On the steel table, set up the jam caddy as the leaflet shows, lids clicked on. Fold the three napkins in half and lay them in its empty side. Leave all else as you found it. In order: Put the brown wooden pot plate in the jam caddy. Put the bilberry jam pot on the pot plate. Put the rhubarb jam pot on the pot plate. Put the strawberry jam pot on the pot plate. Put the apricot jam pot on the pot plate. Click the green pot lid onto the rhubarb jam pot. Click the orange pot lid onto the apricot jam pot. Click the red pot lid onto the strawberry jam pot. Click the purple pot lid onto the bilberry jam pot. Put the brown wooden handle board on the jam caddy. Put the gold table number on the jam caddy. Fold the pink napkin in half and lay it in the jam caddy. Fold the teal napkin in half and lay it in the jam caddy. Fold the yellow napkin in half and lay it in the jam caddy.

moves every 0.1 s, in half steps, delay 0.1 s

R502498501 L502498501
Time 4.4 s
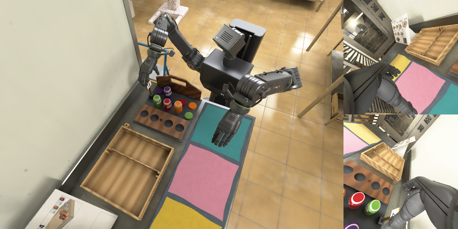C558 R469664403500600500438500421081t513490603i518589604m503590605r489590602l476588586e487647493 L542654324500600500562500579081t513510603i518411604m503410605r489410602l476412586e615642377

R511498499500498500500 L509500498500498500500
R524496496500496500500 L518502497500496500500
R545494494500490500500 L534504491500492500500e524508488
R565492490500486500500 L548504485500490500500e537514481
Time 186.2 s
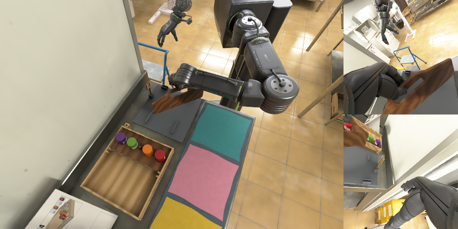C558 R490658466500600500410500457081t513490603i518589604m503590605r489590602l476588586e510556524 L502660383500600500541500409002t512468604i518453605m504454605r492464547l481465542e577609334

L490490462499462502500e530504504
L490490462499462502500e526504503
Re501500498 L490490462500462500500e526506503
L490492464500464500500
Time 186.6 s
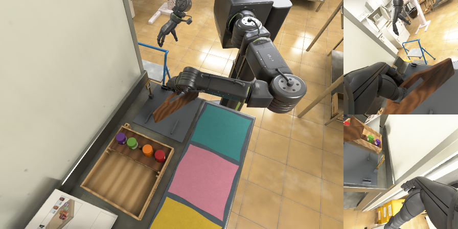C558 R490658466500600500410500457081t513490603i518589604m503590605r489590602l476588586e510556525 L500659376500600500560500420002t512468604i518454605m504454605r492464547l481465542e583610334

L488494463500464500500
L485494465498462499500
L485492465498462501500
L483492464498462501500t502473487
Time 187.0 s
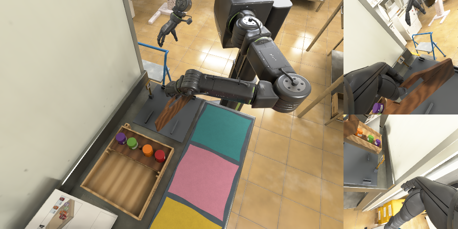C558 R490658466500600500410500457081t513490603i518589604m503590605r489590602l476588586e510556524 L498658370500600500576500436002t512468604i518453605m504454605r492464547l481465542e585609335

L479494463499462502500
L476494462500462500500
L474496461500462500500
L471496463500464500500
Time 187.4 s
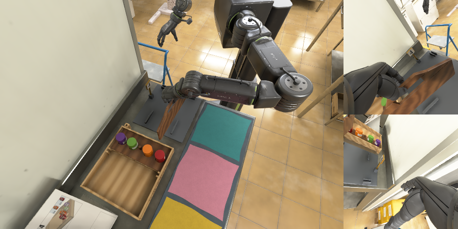C558 R490658466500600500410500457081t513490603i518589604m503590605r489590602l476588586e510556524 L493658363500600500589500454002t512469604i518454605m504454605r492464547l481465542e585609335

L469496464499464502500
L469496464498462501500
L469496464498462501500
L469496464500462500500
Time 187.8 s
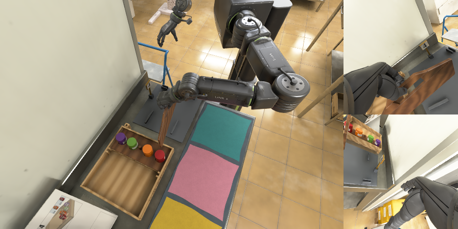C558 R490658466500600500410500457081t513490603i518589604m503590605r489590602l476588586e510556524 L488658357500600500596500472002t512469604i518454605m504454605r492464547l481465542e583609334

L469496464500462500500
L467496463499462502500
L467496463498462501500
L467496463498462501500
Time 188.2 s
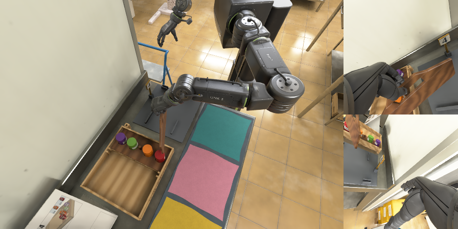C558 R490658466500600500410500457081t513490603i518589604m503590605r489590602l476588586e510556525 L482658350500600500600500494002t512469604i518454605m504454605r492464547l481465542e579609334

L466496465498462501500
L467498463500462500500
L467498463500462500500
L469496464500462500500
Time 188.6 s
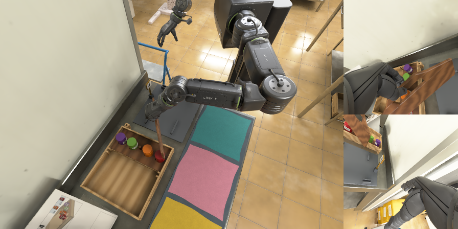C558 R490658466500600500410500457081t513490603i518589604m503590605r489590602l476588586e510556525 L476658344500600500599500517002t512469604i518454605m504454605r492464547l481465542e574609333

L468496466498462501500
L468496466498462501500
L468496466498462501500
L469496464499464502500
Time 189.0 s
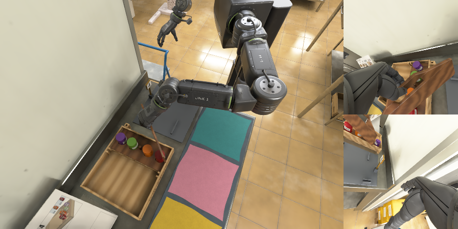C558 R490658466500600500410500457081t513490603i518589604m503590605r489590602l476588586e510556525 L470658336500600500591500541002t511469604i518454605m504454605r492464547l481465542e566610333

L467496463499464502500
L467496463500462500500e451498505
L465496463498462499500e446496505
L458496457498462501500e441498508
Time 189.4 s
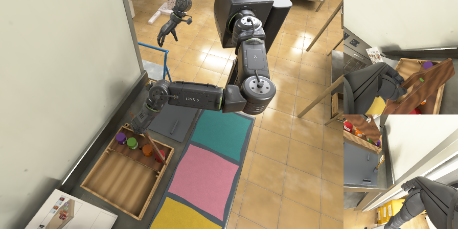C558 R490658466500600500410500457081t513490603i518589604m503590605r489590602l476588586e509556524 L464658329500600500580500560002t511469604i518454605m504454605r492464547l481465542e558610334

L452496449497462503500e437498511
L450496444496462505500
L448496441496462505500
L448498441496462505500
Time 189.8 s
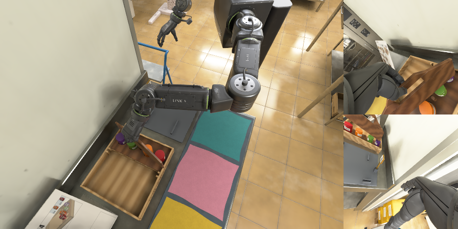C558 R490658466500600500410500457081t513490603i518589604m503590605r489590602l476588586e509556524 L455658320498600499564502576002t511469604i518454605m504454605r492464547l481465542e547609337

L450500444496464505500
L462512458497474503500
L476524474498482501500
L491520489498492501500
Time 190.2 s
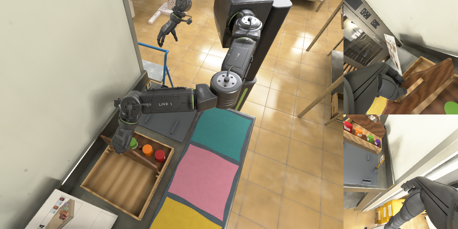C558 R490658466500600500410500457081t513490603i518589604m503590605r489590602l476588586e509556524 L448659312497600498551503586002t511469604i518454605m504454605r492464547l481465542e538610340

L499510496
hold
hold
hold
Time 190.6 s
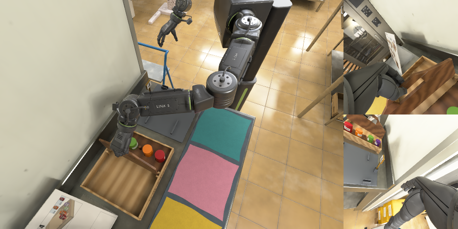C558 R490658466500600500410500457081t513490603i518589604m503590605r489590602l476588586e510556524 L447661311496600497549504587002t511469604i518454605m504454605r492464547l481465542e536611341

hold
L501506504
L503512503
L503512503
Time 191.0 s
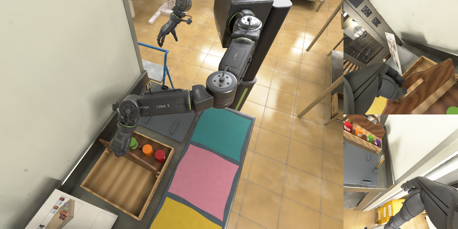C558 R490658466500600500410500457081t513490603i518589604m503590605r489590602l476588586e509556524 L446662311496600497549504587002t511469604i518454605m504454605r492464547l481465542e536611341

Lt501473487m500514492
hold
hold
hold
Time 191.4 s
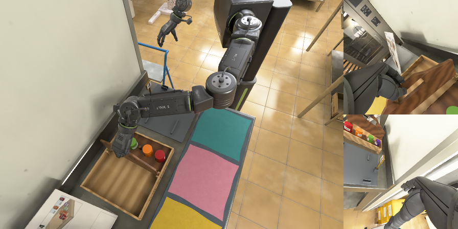C558 R490658466500600500410500457081t513490603i518589604m503590605r489590602l476588586e510556524 L447664311496600497549504587002t511469604i518454605m504454605r492464547l481465542e536612341

hold
L501500502500498500500
L501502502
L501506504500496500500
L501506504
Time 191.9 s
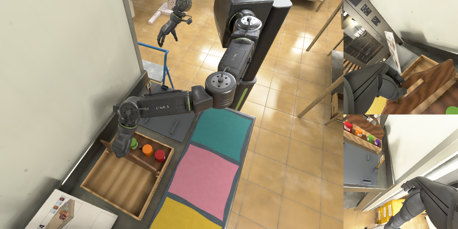C558 R490658466500600500410500457081t513490603i518589604m503590605r489590602l476588586e510556524 L446665311497600497548504588002t511469604i518454605m503454605r492464547l481465542e535612342

L501508504498496501500
L501506502
L501506502
L501502502500498500500
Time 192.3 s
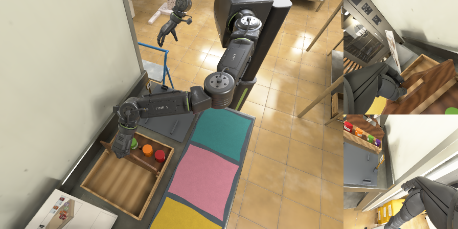C558 R490658466500600500410500457081t513490603i518589604m503590605r489590602l476588586e510556524 L446667311496600496547505588002t511469604i518454605m503454605r492464547l481465542e535613342

L501500504
hold
L501498502
hold
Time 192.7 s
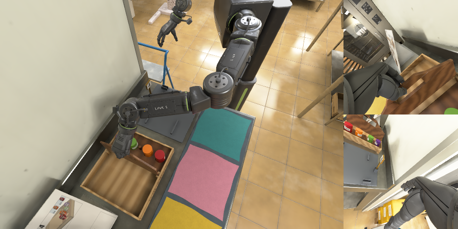C558 R490658466500600500410500457081t513490603i518589604m503590605r489590602l476588586e510556524 L446667311496600497546505589002t511469604i518454605m503454605r492464547l481465542e534613342

hold
L503496503
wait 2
L505498504
L505498504499498502500
L505500504
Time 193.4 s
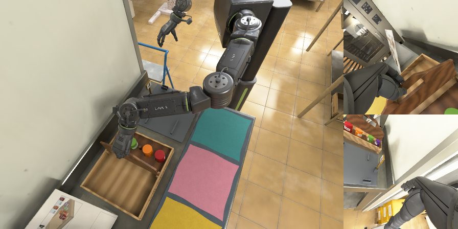C558 R490658466500600500410500457081t513490603i518589604m503590605r489590602l476588586e510556524 L446667311496600497546505589002t511469604i518454605m503454605r492464547l481465542e534613342

L505500504
L505502504500498500500
L503502503
L503504503
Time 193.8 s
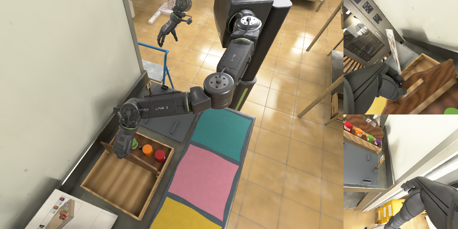C558 R490658466500600500410500457081t513490603i518589604m503590605r489590602l476588586e510556524 L446668311496600497545505589002t511469604i518454605m503454605r492464547l481465542e534614342

L503504503
L503504503
L501502502
L501502502
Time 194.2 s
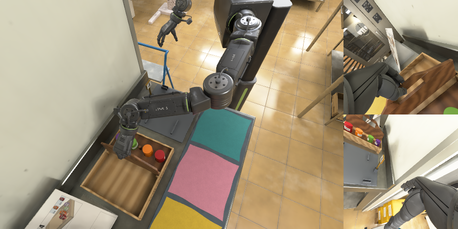C558 R490658466500600500410500457081t513490603i518589604m503590605r489590602l476588586e510556524 L446669311496600497545505589002t511469604i518454605m503454605r492464547l481465542e534614342

L501504502
L503504503
L503502503
hold
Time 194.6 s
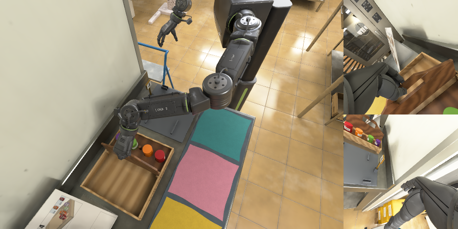C558 R490658466500600500410500457081t513490603i518589604m503590605r489590602l476588586e510556524 L446671311496600497545505589002t511469604i518454605m503454605r492464547l481465542e534615342

hold
hold
L503500503
L503504503
L503508503
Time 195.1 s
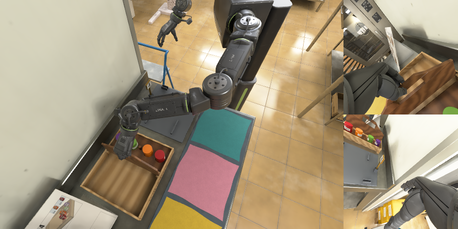C558 R490658466500600500410500457081t513490603i518589604m503590605r489590602l476588586e510556524 L446671311496600497545505589002t511469604i518454605m503454605r492464547l481465542e534615342

L501512502
L502514501
L504516501t502474488i499516493
L503516503
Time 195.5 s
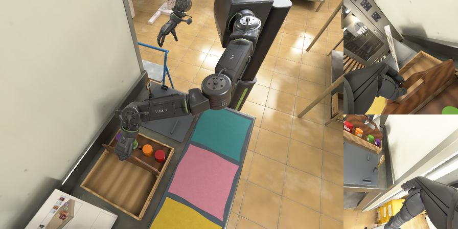C558 R490658466500600500410500457081t513490603i518589604m503590605r489590602l476588586e510556524 L446674311496600497545505589002t511469604i517454605m503454605r492464547l481465542e534616343

L503518503i499517492
L503516503i502519490
L503514503t503473487i500517491
L503508503i497512494
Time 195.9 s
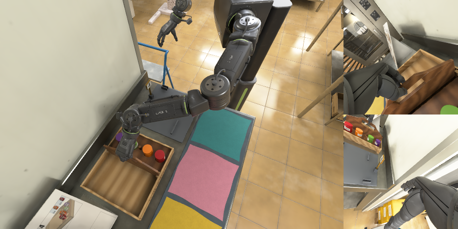C558 R490658466500600500410500457081t513490603i518589604m503590605r489590602l476588586e509556524 L446678311496600497545505589002t511470605i520455605m504455605r492464547l481465542e533617343

L501506502
hold
Li498514494
L503496503
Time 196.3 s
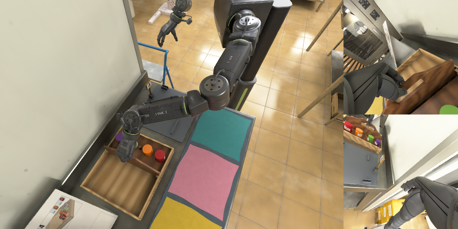C558 R490658466500600500410500457081t513490603i518589604m503590605r489590602l476588586e510556524 L446679311496600497545505589002t511469604i517454605m504455605r492464547l481465542e533618343

Li499515493
Li500516492
Li499515493
L503498503i495509496
L503502503t502472487i497511495
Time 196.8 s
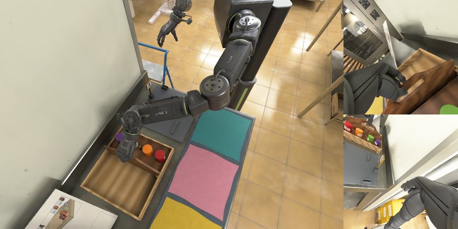C558 R490658466500600500410500457081t513490603i518589604m503590605r489590602l476588586e509556524 L446679311496600497544505589002t511470604i518455605m504455605r492464547l481465542e533618343

L503506503i499515493
L503510503
Li497513494
L502510501
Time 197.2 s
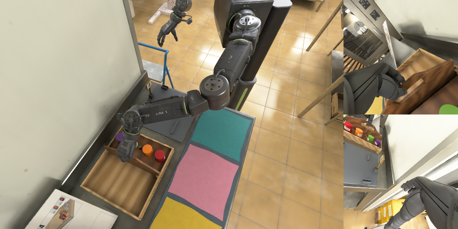C558 R490658467500600500410500457081t513490603i518589604m503590605r489590602l476588586e509556524 L446679311495600496545505589002t511469604i519455605m504455605r492464547l481465542e533618344

hold
hold
Lt503472487i496511495m501512493
hold
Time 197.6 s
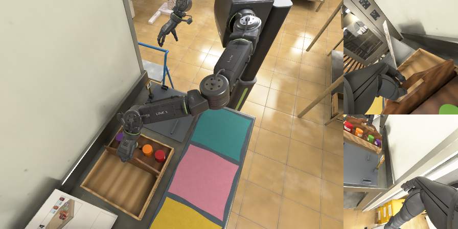C558 R490658467500600500410500457081t513490603i518589604m503590605r489590602l476588586e509556524 L446679311496600497544505589002t511470604i522455605m503455605r492464547l481465542e532618344

hold
L504512501t504472487i495512494
L504514501e495496503
L504518499e497498503
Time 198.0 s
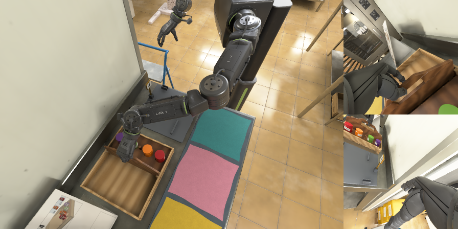C558 R490658467500600500410500457081t513490603i518589604m503590605r489590602l476588586e509556524 L446679312495600497545505589002t510469604i519455605m501455604r492464547l481465542e532618344

L502520499i497515493
hold
hold
Li494512495
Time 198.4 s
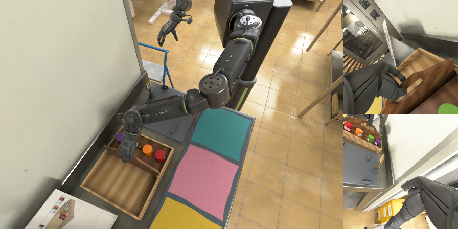C558 R490658467500600500410500457081t513490603i518589604m503590605r489590602l476588586e509556524 L447680311495600496544505589002t511470605i524456604m501456604r492464547l481465542e532618344

L502514501
hold
Li495514493
L502508499t502485495i498507497m503507497
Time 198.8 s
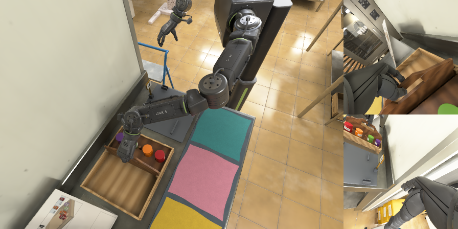C558 R490658467500600500410500457081t513490603i518589604m503590605r489590602l476588586e509556524 L446680311496600496545505589002t510470605i521455605m501456604r492464547l481465542e532618344

L502500499t501500500i501500500m500501500
L502496501t500501500i500499500m499499500
Lt500501500i500498500m498499500
Lt500501500i500498500m499498500
